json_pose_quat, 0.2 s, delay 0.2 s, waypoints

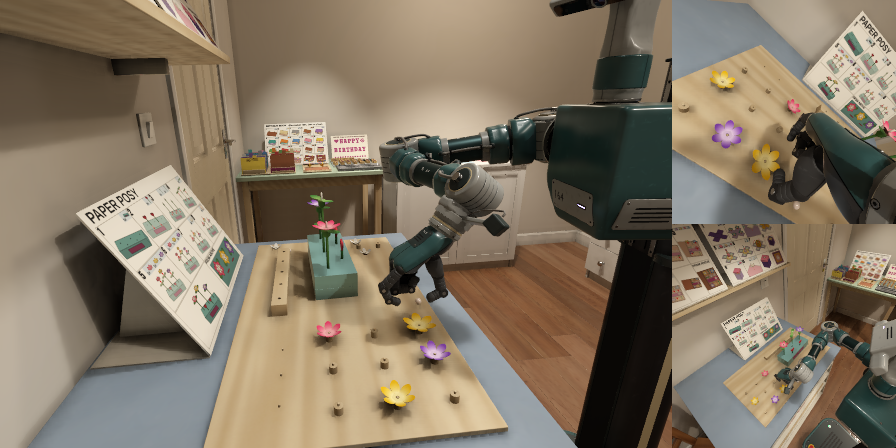R 402 125 60, -1 0 -100, 97 23 -1, 29, tips 16 16 107, 16 78 108, 7 43 75, -10 40 66, -22 39 59. Base. Camera 490 691 404, 7 -94 -32, -100 -7 -3
{"arm": {"position": [0.402, 0.125, 0.060], "rotation": [0.003, -0.622, -0.783, 0.002], "gripper": 0.029, "thumb": [0.016, 0.016, 0.107], "index": [0.016, 0.078, 0.108], "middle": [0.007, 0.043, 0.075], "ring": [-0.010, 0.040, 0.066], "little": [-0.022, 0.039, 0.059]}, "base": [0.000, 0.000, 0.000]}

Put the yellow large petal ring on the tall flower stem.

{"arm": {"position": [0.394, 0.132, 0.043], "rotation": [0.003, -0.646, -0.763, 0.002], "gripper": 0.028, "little": [-0.021, 0.039, 0.059]}}
